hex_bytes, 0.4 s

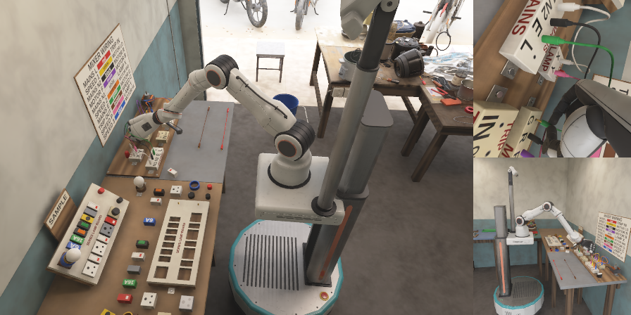R -516 1062 1260, -53 52 67, -69 19 -70, 0, tips 25 54 155, 26 78 156, 9 64 89, -14 61 79, -32 59 72. Base. Camera 1132, 0 71 71, 100 0 0

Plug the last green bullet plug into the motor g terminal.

82D80881B800800800FF780080080080C7F6803800800800800800800800800800800800800
